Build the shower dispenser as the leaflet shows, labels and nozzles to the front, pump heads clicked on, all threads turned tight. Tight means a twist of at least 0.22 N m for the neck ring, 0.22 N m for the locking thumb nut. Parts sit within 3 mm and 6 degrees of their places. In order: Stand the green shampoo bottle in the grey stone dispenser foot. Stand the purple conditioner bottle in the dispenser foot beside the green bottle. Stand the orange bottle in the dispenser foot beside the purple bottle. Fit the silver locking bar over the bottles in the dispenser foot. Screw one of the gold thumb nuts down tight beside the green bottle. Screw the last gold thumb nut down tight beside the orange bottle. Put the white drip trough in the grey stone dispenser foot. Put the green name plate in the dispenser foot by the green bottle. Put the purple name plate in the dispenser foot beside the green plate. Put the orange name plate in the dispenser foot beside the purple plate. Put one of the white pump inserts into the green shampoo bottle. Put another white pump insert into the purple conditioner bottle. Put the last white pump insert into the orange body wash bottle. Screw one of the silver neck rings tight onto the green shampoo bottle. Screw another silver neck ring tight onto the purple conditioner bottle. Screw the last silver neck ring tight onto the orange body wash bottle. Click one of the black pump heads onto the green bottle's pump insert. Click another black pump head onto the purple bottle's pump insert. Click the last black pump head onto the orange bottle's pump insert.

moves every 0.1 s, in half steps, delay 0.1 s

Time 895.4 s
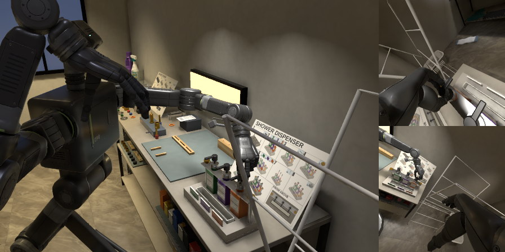C522 R462548386500600500597500525096t515488623i521606624m504606625r487607622l472604602e410565352 L542636465500600500490500599015t515468624i523437626m505438625r490457556l478458550e497590552

Lt503469486i498518493m500514493
hold
Lt502476490i498513495m500510495
Lt501492498i499504499m500504499
Lt500501500i499499500m500499500
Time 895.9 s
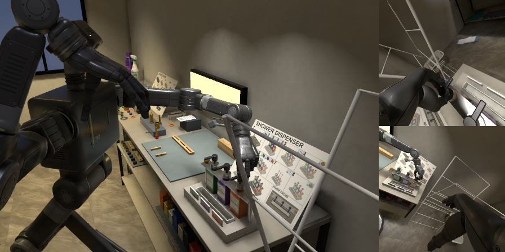C522 R461548386500600500597500525096t515488623i521606624m504606625r487607622l472604602e410565352 L542636465501600500490500599016t515468624i524437626m505438625r490457556l478458550e497590553

Lt500501500i499499500m500499500
Lt500501500i500498500m500498500
Lt500501500i500498500m500498500
Lt500506500i500495500m500495500r500501501l500501501
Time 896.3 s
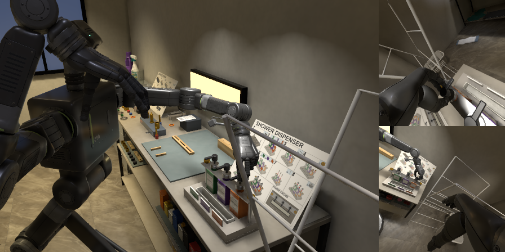C522 R461548386500600500597500525096t515488623i521606624m504606625r487607622l472604602e410565352 L542635465501600500490501599021t515471624i524434626m505435625r490457556l478458550e497590553

Lt500508500i500494500m500493500r500501502l500501503
Lt500506500m501495500r500502506l500501503
Lr500501504l501502506
L498494502r500501506l500501504
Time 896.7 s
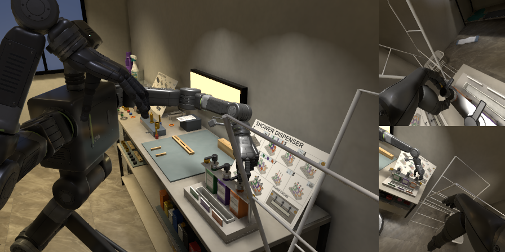C522 R461548386500600500597500525096t515488623i521606624m504606625r487607622l472604602e410565352 L542635465501600500490500599034t515478624i524428626m506429625r490459561l478460554e497590552

L498476502r500501505l500500502
L496452504t500502500i500499499m500498500r500501503l500500502
L488438503r500500502
L476434505t500502500i500498500m500497500
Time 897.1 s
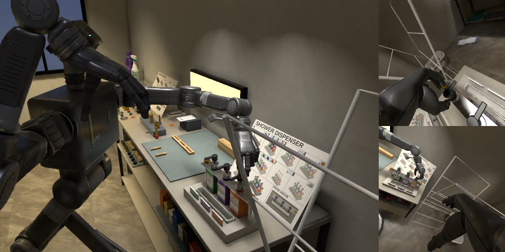C522 R461548386500600500597500525096t515488623i521606624m504606625r487607622l472604602e410565352 L541627465501600500490500599037t515479624i524428625m506427625r490460565l478461558e498586553

L466442504t500503500i500497500m500497500l501500501e499466518
L462454506i500497500l501500501
L460458506t500504500i500496500m500497500
L460458506
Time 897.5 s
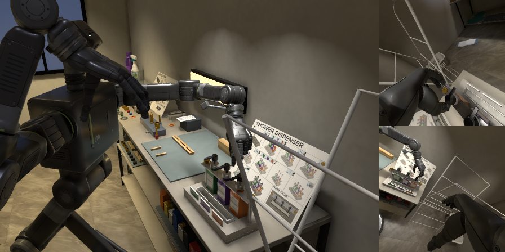C522 R461548386500600500597500525096t515488623i521606624m504606625r487607622l472604602e410566352 L534616465501600500490500599043t515482624i524424625m506424625r490460566l479461559e497580557

L460460504t500504500i500496500m500496500
L460460506t500502500i500498500m500498500
L460460506t500505500i500496500m500495500
L460458504t500502500i500498500m500498500
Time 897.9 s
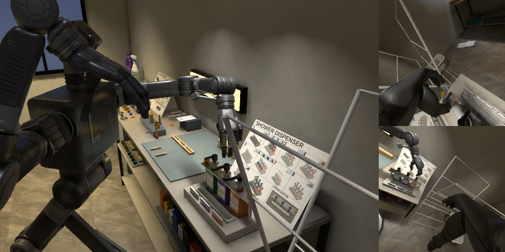C522 R461548386500600500597500525096t515488623i521606624m504606625r487607622l472604602e410566352 L525608466501600500490500599051t515486624i524420625m506420625r490460566l479461559e496576561

L462462504t500505500i500496500m500496500
L468470505m500497500
L482480505
hold
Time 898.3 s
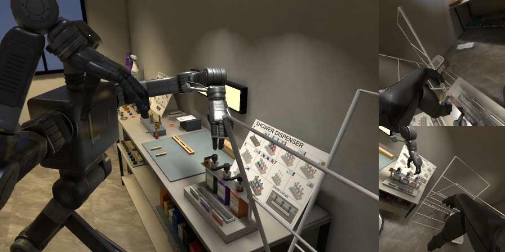C522 R461548386500600500597500525096t515488623i521606624m504606625r487607622l472604602e410566352 L519602467501600500490500599059t515491624i524416625m506416625r490460566l479461559e496573562

L498498502
hold
hold
hold
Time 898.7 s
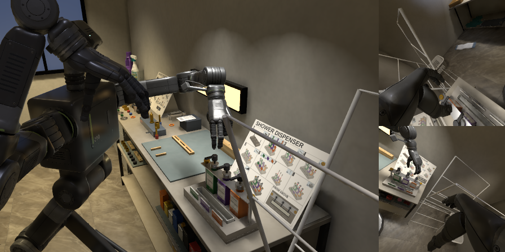C522 R461548386500600500597500525096t515488623i521606624m504606625r487607622l472604602e410566352 L519602466501600500490500599060t515491624i524416625m506416625r490460566l479461559e496573562

hold
hold
hold
hold
